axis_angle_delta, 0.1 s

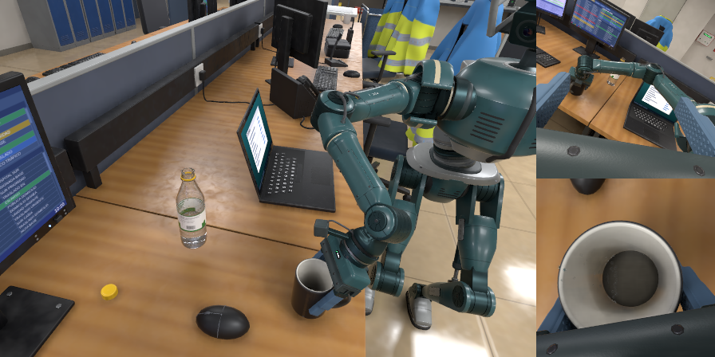R 566 -423 62, 17 -48 -86, -94 -35 1, 77. L 321 97 457, 26 -96 -7, -93 -27 24, 110. Camera 970 -455 608, -80 -15 -58, -23 97 7

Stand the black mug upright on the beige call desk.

right position: 0.0 0.1 -1.0; rotation: 0.33 -0.55 0.76 0.1; gripper: 6.7
left position: 0.0 0.0 0.0; rotation: -0.90 -0.11 -0.43 0.1
